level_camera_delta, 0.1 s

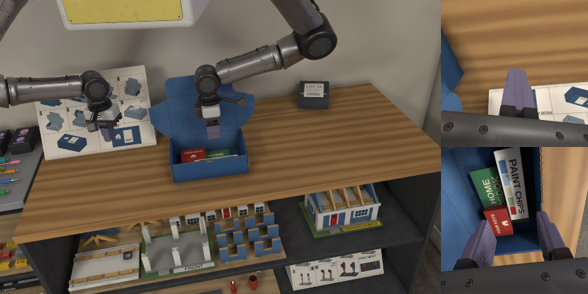R -84 665 1043, 0 100 0, 11 0 -99, 55. L -409 639 1014, 0 100 0, -98 0 18, 0. Base. Camera 824, -5 58 82, 100 9 0

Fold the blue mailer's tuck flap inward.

R500494502500505500500 L501499504500500497501 B500500500
